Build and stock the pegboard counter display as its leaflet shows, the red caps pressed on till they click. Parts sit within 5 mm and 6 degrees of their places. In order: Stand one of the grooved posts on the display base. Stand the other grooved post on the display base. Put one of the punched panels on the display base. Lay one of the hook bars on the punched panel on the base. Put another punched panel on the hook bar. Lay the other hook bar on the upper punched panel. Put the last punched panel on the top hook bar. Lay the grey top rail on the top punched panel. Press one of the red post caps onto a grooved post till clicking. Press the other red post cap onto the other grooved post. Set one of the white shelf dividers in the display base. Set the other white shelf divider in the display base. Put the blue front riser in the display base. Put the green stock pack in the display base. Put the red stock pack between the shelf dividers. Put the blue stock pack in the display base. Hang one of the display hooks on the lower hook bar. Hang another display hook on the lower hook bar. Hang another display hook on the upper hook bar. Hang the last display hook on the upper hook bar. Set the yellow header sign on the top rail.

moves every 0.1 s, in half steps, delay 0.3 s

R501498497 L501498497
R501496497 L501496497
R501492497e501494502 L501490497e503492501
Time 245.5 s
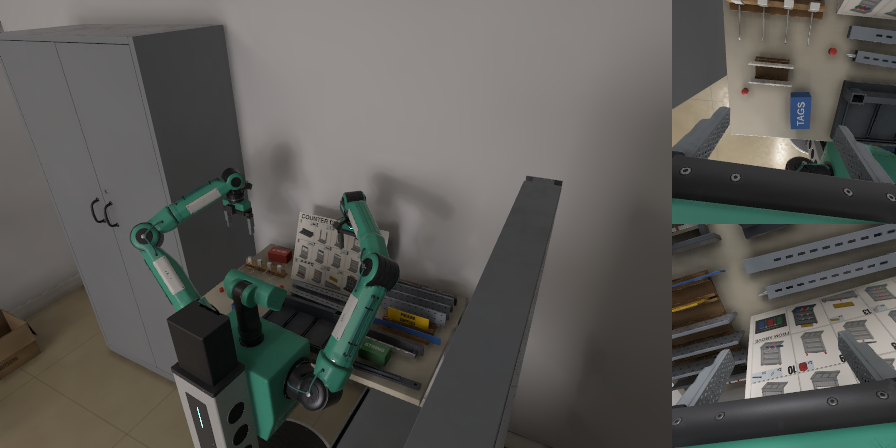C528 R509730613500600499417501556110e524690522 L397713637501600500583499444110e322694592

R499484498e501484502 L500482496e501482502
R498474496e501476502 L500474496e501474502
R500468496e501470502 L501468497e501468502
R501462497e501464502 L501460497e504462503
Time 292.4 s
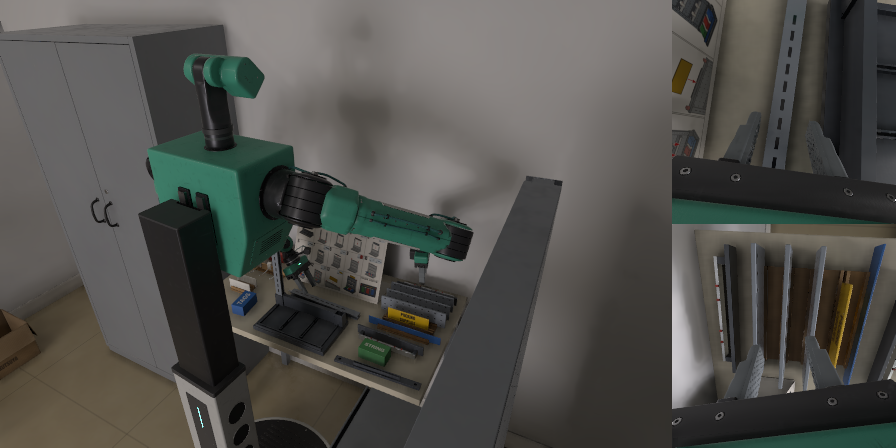C528 R571744589508600505474507404045e569651501 L464772615548583472447501415048e353698601

L505532497
L505526496502500499489
L503520496
L503514496
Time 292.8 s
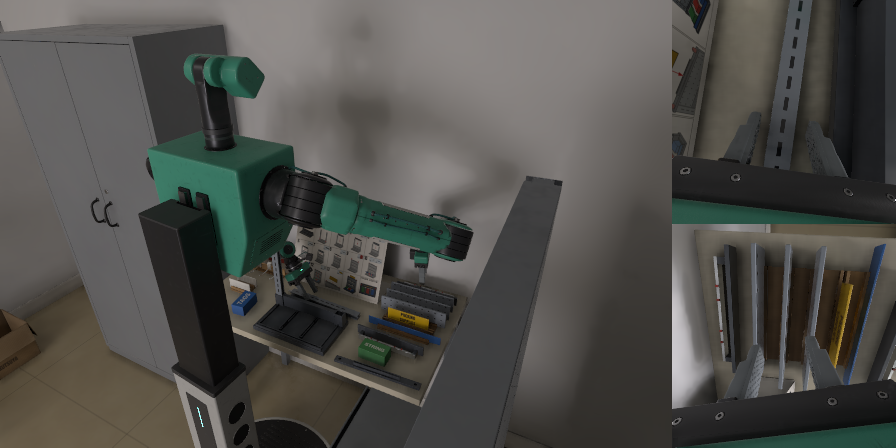C528 R571744589508600505474507404045e569651501 L465781615547583471448499415048e358700600

hold
hold
L497498499500500500463
L497498499
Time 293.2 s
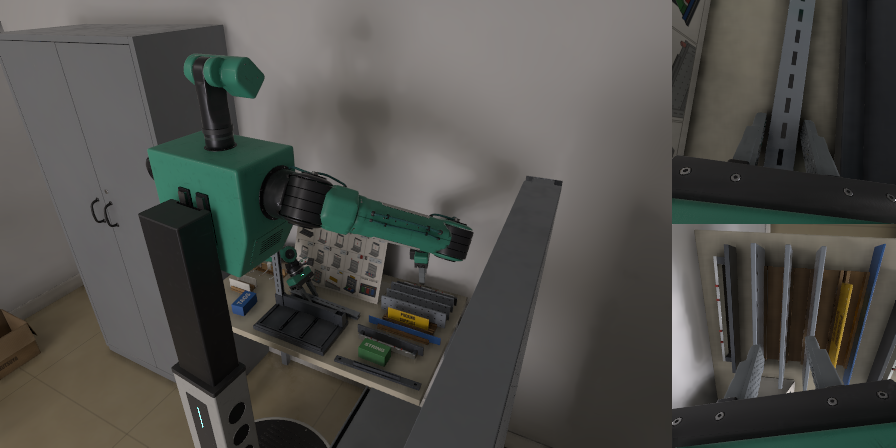C528 R571744589508600505474507404045e569651501 L466785614547583471448500415037e361701598

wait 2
L497496499
L497486499
L498472501
L500466500
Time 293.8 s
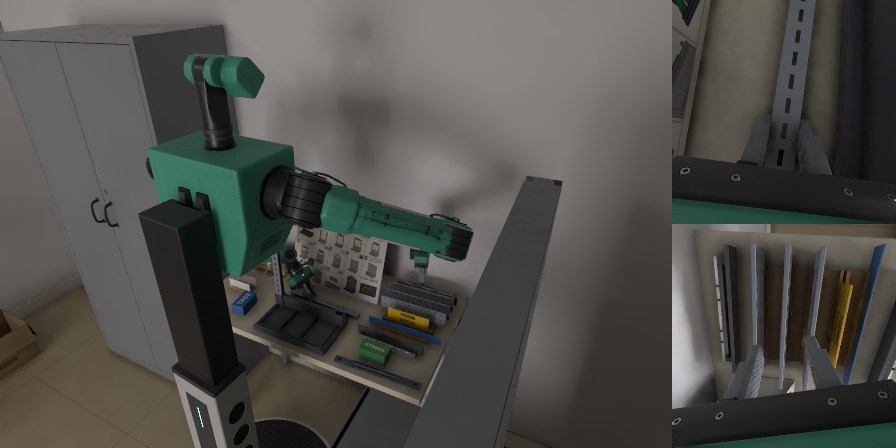C528 R571744589508600505474507404045e569651501 L466785614547583471448500415028e361701598

L499468498
L497478499
hold
hold
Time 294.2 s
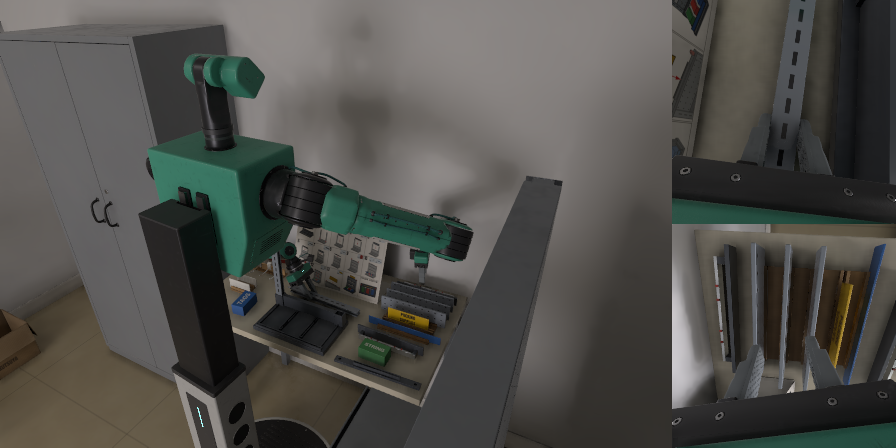C528 R571744589508600505474507404045e569651501 L466780614547584472448500415028e359700599

hold
L500480500502502499500
L501460502505506502500
L506436508511514504500
L511416513514522506500
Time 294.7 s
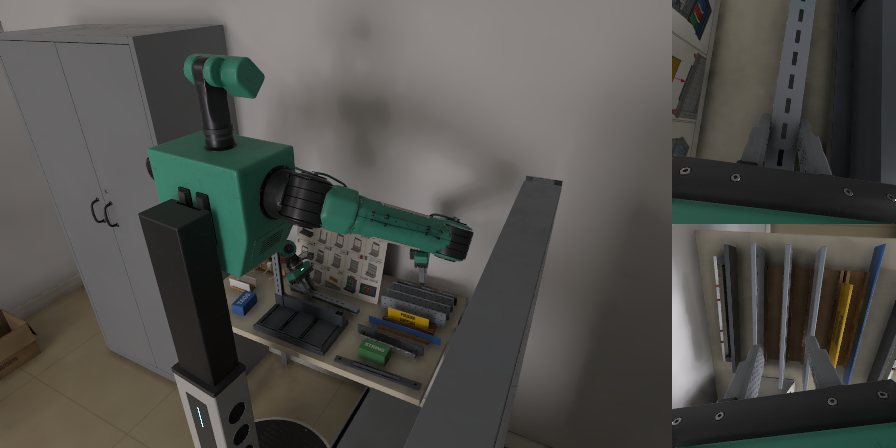C528 R571744589508600505474507404045e569651501 L466779614547584471448500415028e358700600

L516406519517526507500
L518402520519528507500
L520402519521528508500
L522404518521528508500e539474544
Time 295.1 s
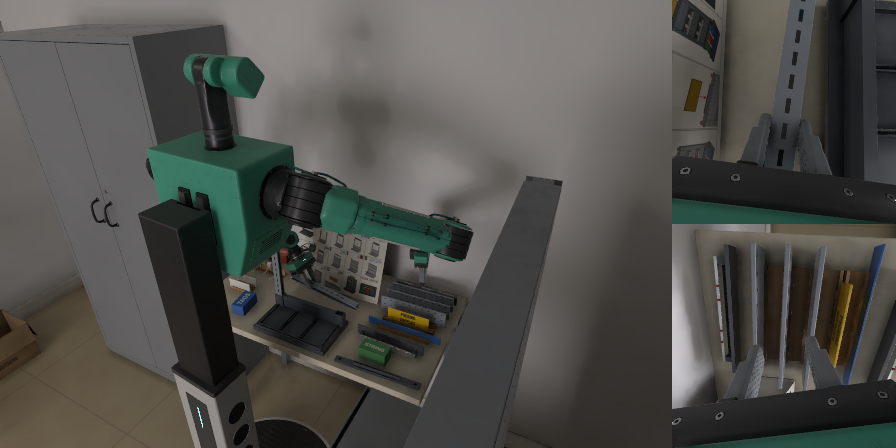C528 R571744589508600505474507404045e569651501 L467766616541587474439505421028e357696606

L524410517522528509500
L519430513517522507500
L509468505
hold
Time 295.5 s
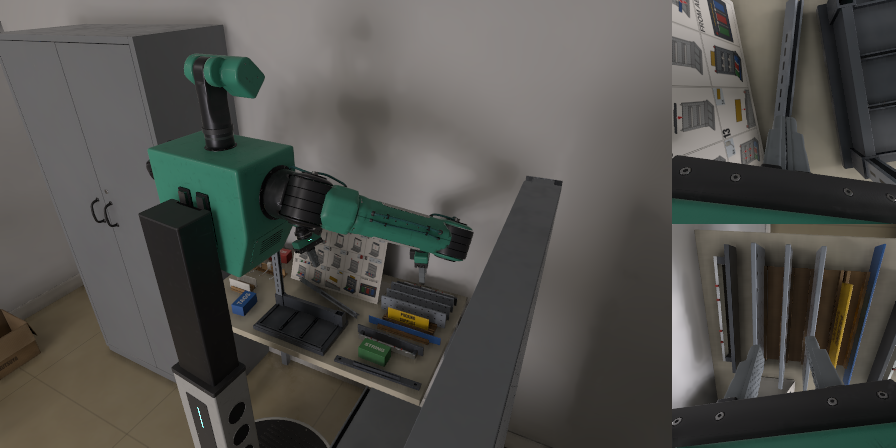C528 R571744589508600505474507404045e569651501 L472745620531593481424512437000e363690616

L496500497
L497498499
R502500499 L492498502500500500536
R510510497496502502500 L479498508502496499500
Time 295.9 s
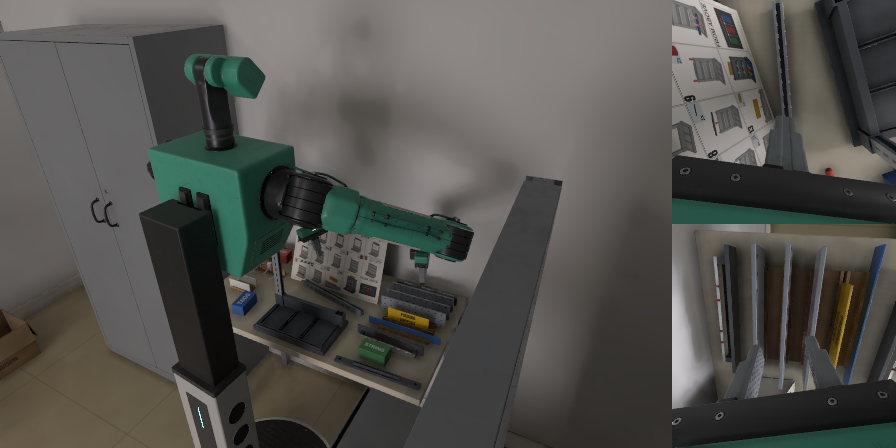C528 R571744589507600505474507404045e569651500 L475736622526596485417514445000e368687621

R520520495490502503500 L460498515504492498500
R533528491487502504500 L440496527505490497500
R540534485488506503500 L424494536505486497500
R541538474491510500500 L414494543505480496500
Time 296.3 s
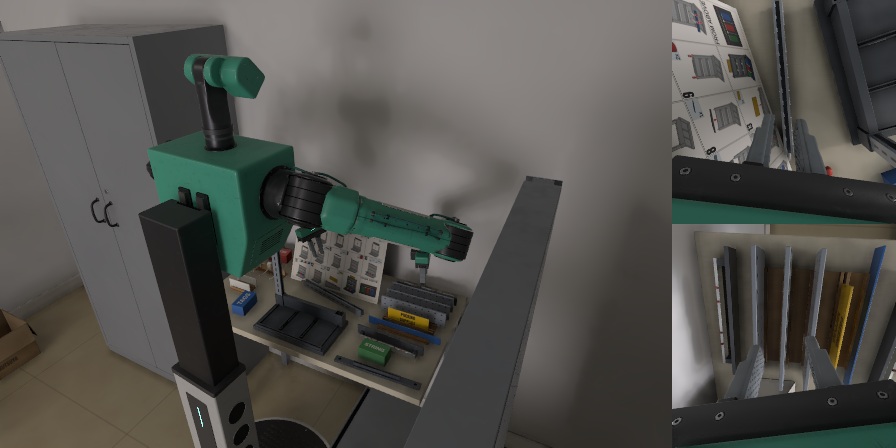C528 R572745589507600505473507404045e568651501 L474736622526596485418514445021e366687621

R537534467496510495500 L408490544509476496500
R529524473497508495500 L405486539515474499500
R518514482498506496500 L402484532520476504500
R505506493 L400488528518480505500
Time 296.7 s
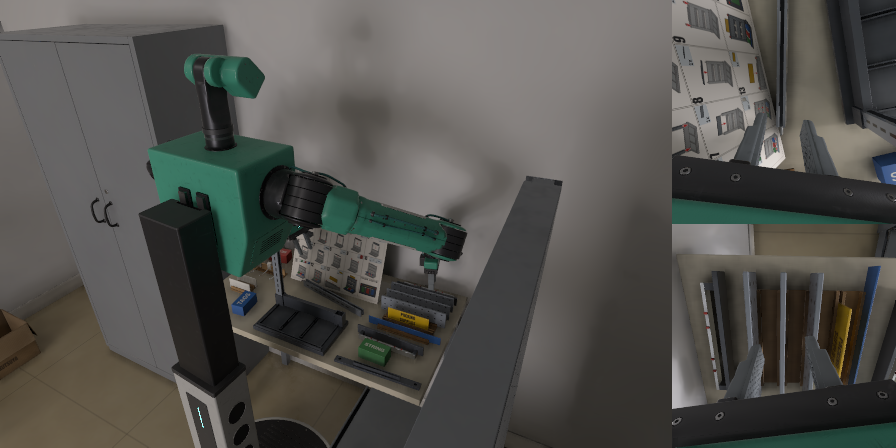C528 R580753585505600495469497405045e566654506 L458735631529595492425518436036e350683620

L399490531518484505500
R498498501 L399492531518486505500
L401492530515486504500
R499498498 L407492527513486505500
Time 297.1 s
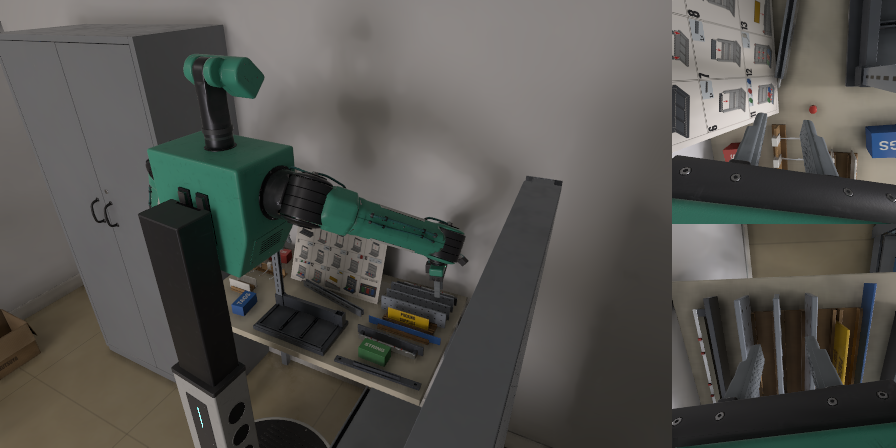C528 R585757581507600493465496407045e565656505 L437733638528595510437526427036e330675618

L422492522512488503500
L445494515509492500500
L467496509504494500500
L485498505
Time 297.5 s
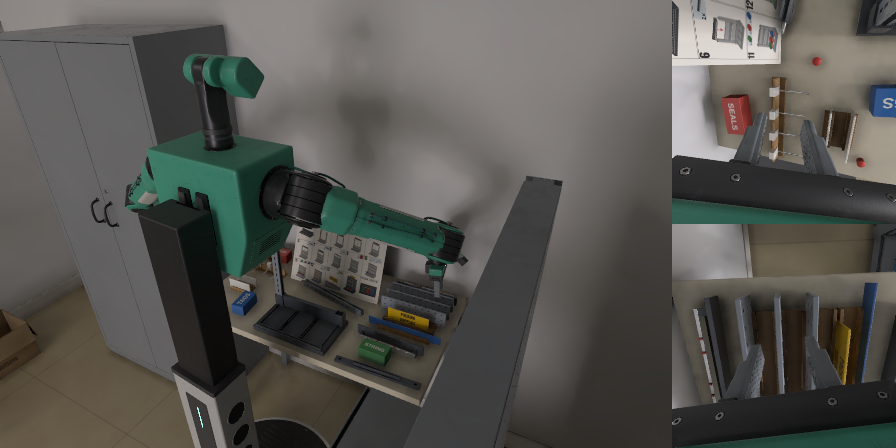C528 R585757582507600493465496407045e565656506 L418731644524595522443532424036e313663615

L496498500501500502500
hold
hold
hold
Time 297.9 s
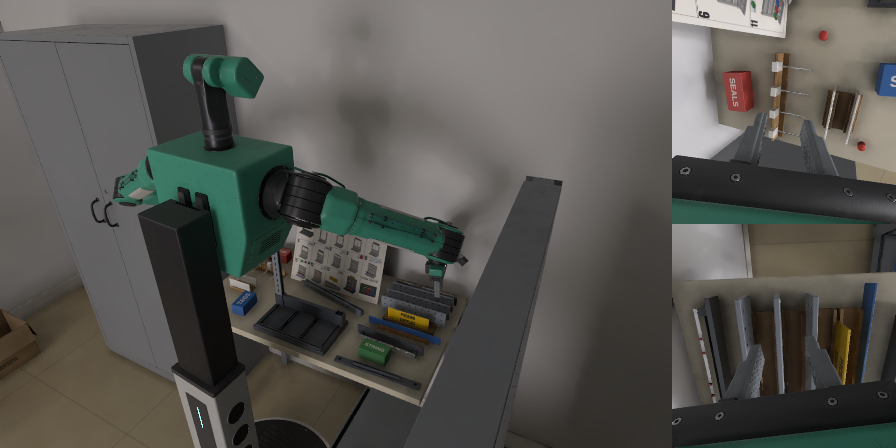C528 R585757582507600493465496407045e565656506 L407730648522593529448536423036e307657614

hold
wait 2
B499503502
B494513510
L496500497 B488526520
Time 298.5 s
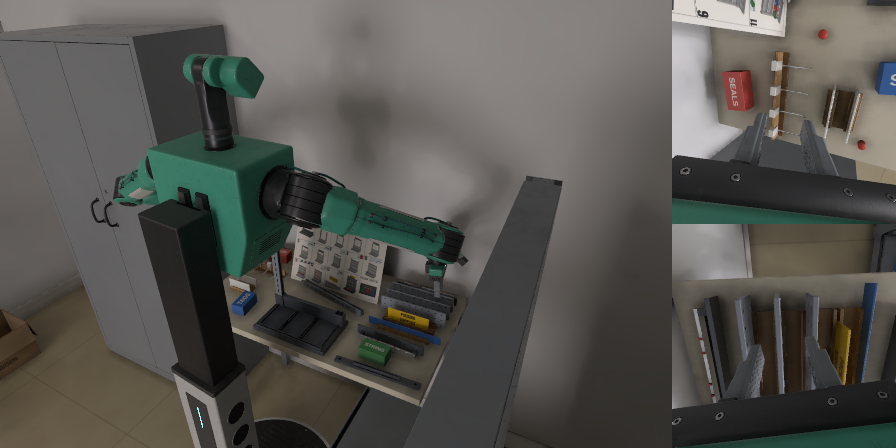C528 R585757582507600493465496407045e565656506 L407730648521593529447536423036e307657614

B483535527
B483535527
B488526520
hold
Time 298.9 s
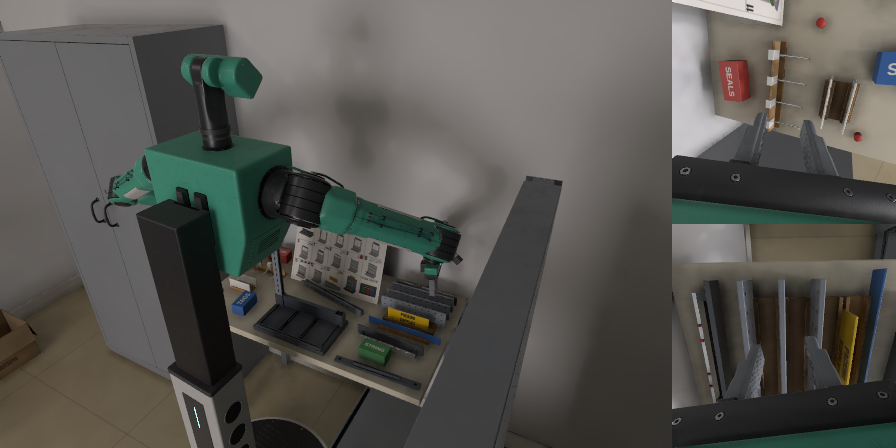C528 R578758587506600494467496406045e559656511 L399730648519593530449535422036e298657611

hold
hold
hold
hold
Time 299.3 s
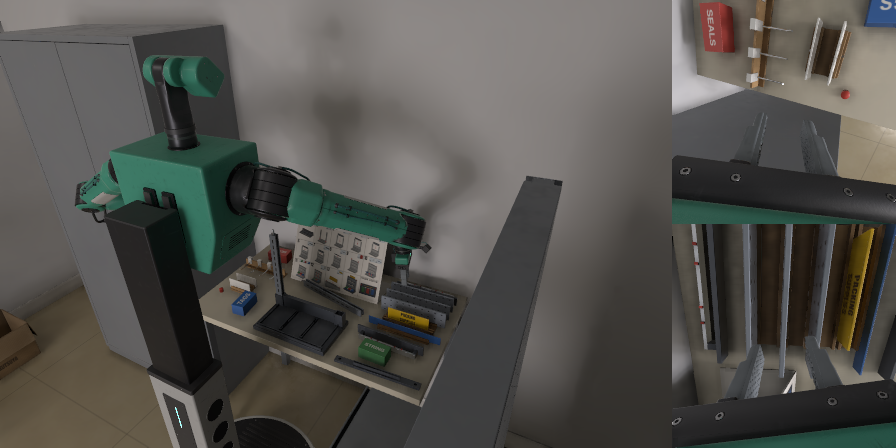C528 R557755599509599494473496404045e546656521 L373731649520593530455536419036e279657606

hold
hold
hold
hold
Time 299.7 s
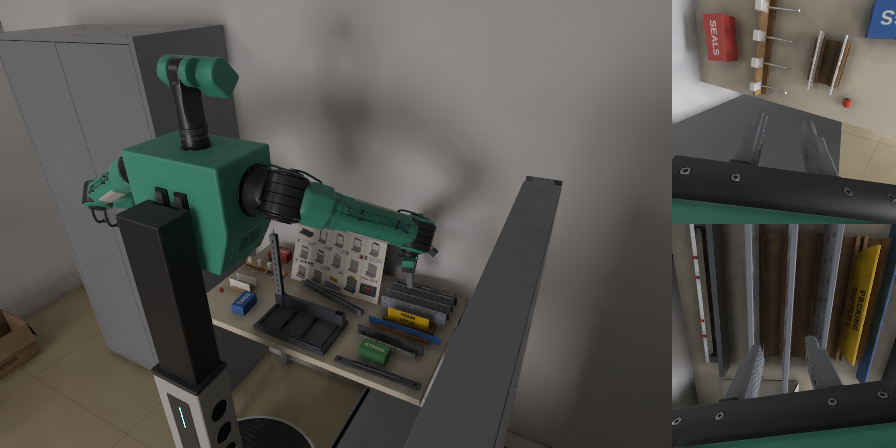C528 R561758598507600494473496404045e547656521 L379730649518593531454536419036e281657606

hold
R496500497502506499489
R488498499504512498500
R481498502506520495500
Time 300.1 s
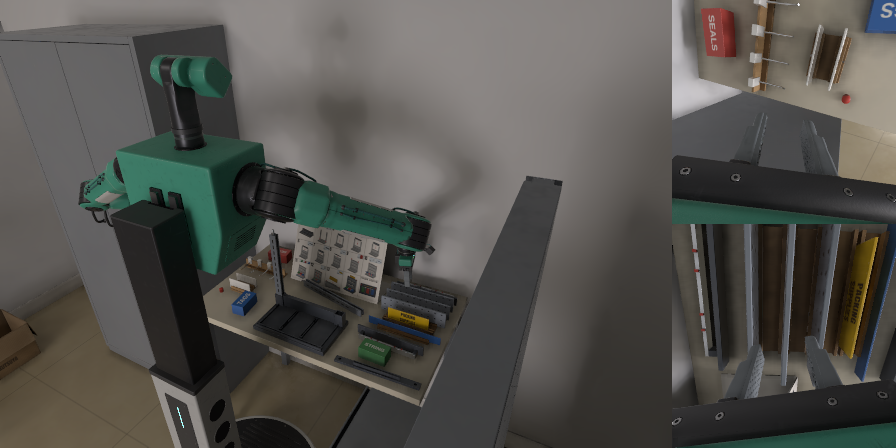C528 R560757599508600494473496404045e547656521 L377731649519593531454536419036e280657606

R478500504508528494500
R478502504509532496500
R476504505509534496500
R474502506510536493500
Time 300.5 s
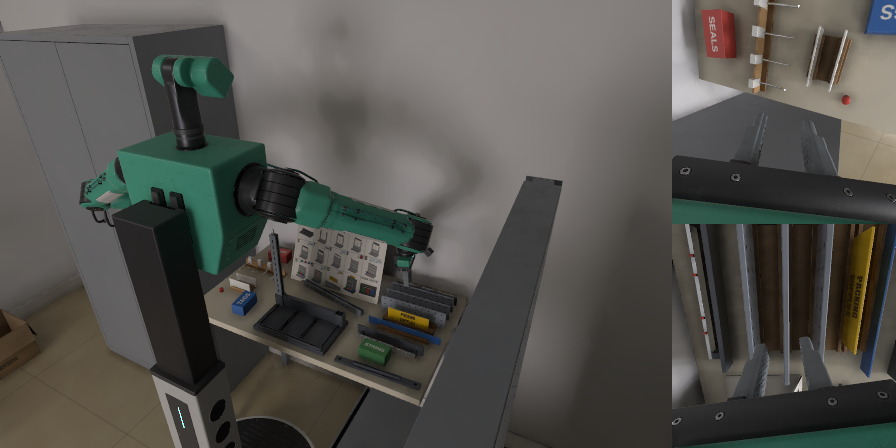C528 R558757599509600496464499407034e547657520 L377731649519593531454536419036e280657606

R472502507510536493500
R472500507510536493500
R471500505508536494500
R473502504508534494500
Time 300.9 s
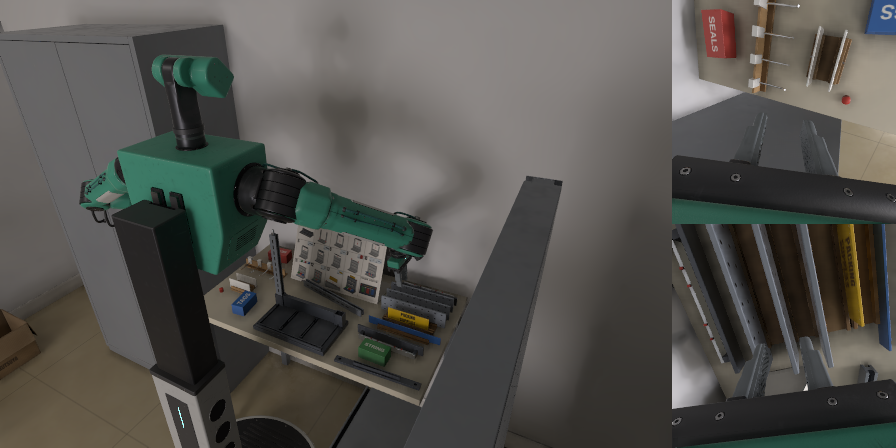C528 R553758600513599500442508419034e546659518 L377731649519593531454536419036e280657606

R472502507510534493500
R472500507510536493500e491510509
R471500505511536495500
R471500505510534493500
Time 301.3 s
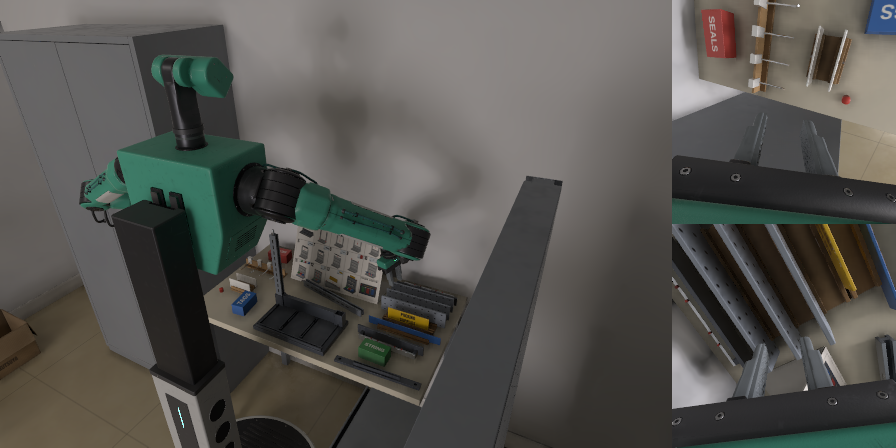C528 R547759602518598502423516438034e545661518 L377731649519593531454536419036e280657606

R471500505508534494500
R473500504510536493500
R473500504510536493500
R473500504510534493500
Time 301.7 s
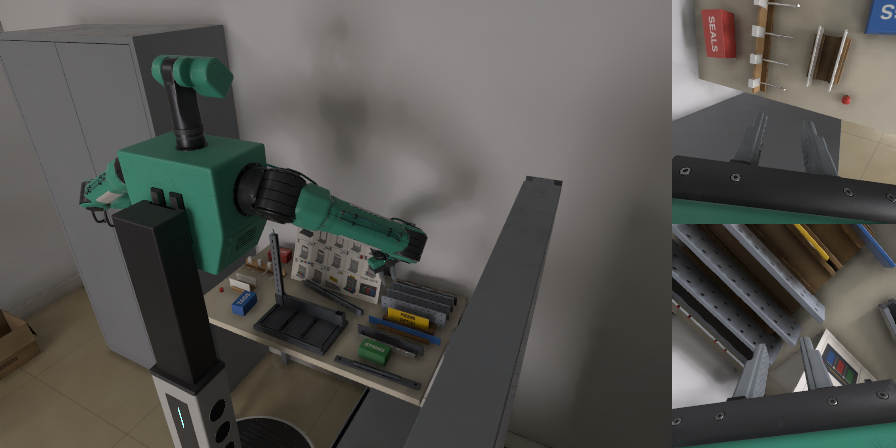C528 R541759604524597504411524462034e543664519 L377731649519593531454536419036e280657606

R473500504510534493500
R472502502508536494500
R472502502510536493500
R472500502510534493500
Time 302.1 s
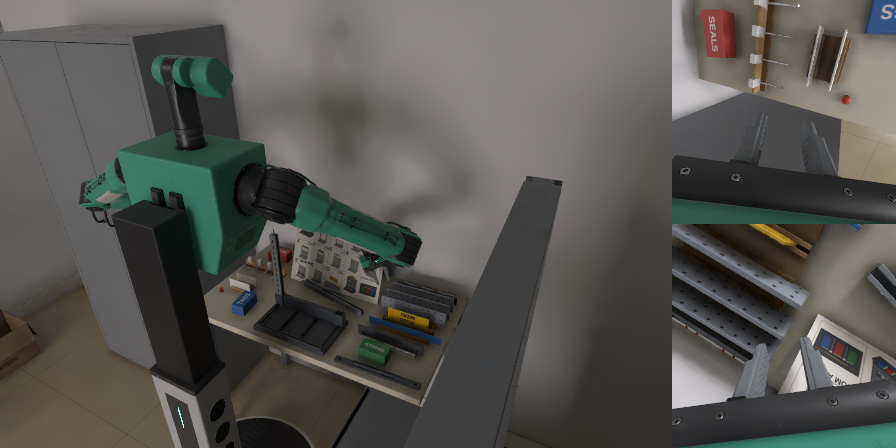C528 R535759605531595504406531489034e539668521 L377731649519593531454536419036e280657606

R474500501510534493500e479516517
R476500501510536493500e479514517
R476502501510536493500
R474502501511534495500
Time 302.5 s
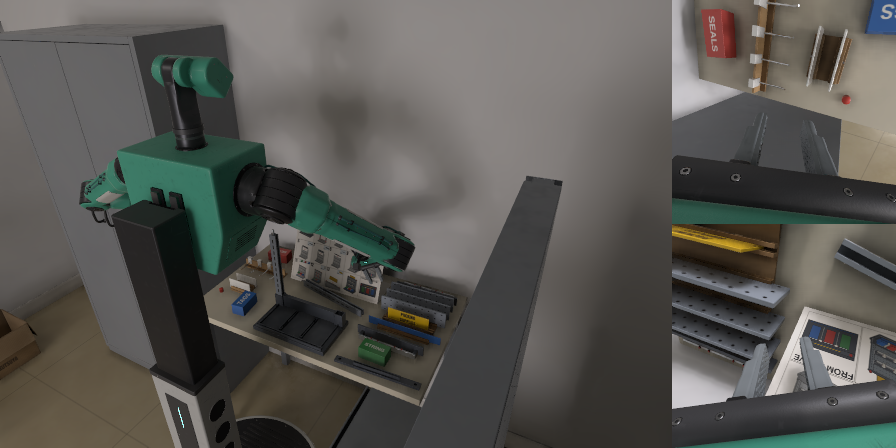C528 R529760606536593502407535513034e535673523 L377731649519593531454536419036e280657606

R475502499511534495500
R475502499510534493500
R475502499510534493500
R475502499510534493500
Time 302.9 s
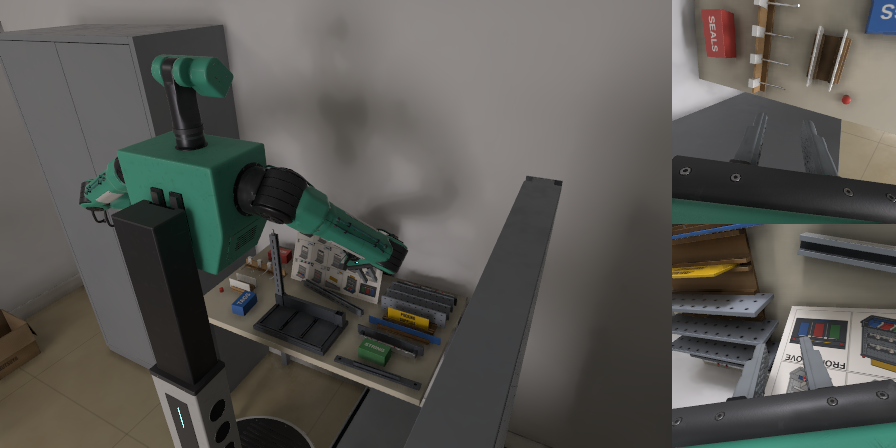C528 R523761607541591498418538543034e530677526 L377731649519593531454536419036e280657606

R479500497510536493500
R477500498510536493500
R477502498510534493500e475512517
R477502498510534493500
